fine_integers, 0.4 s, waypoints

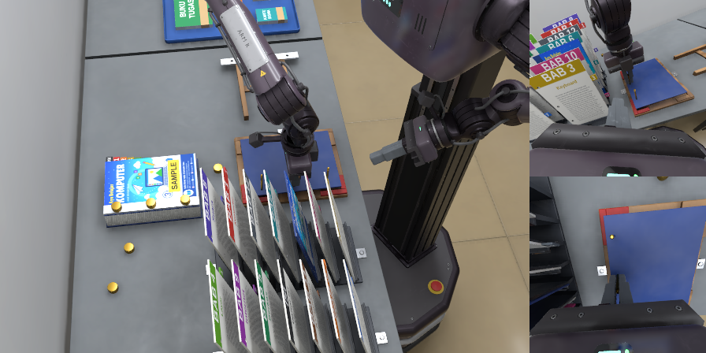R 304 -60 60, 0 1 -100, -47 -88 -1, 5. L 183 57 172, 75 -43 -51, -63 -69 -35, 0. Base. Camera 852 582 1252, -34 -47 -82, -81 58 0
30411,-5971,6043,-30383,7582,23,452,18335,5703,17237,23896,-12207,15366,0,0,0,0

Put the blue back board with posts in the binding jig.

30409,-6095,5916,-30374,7577,24,0,18293,5571,17258,23902,-12231,15366,0,-7,4,-1
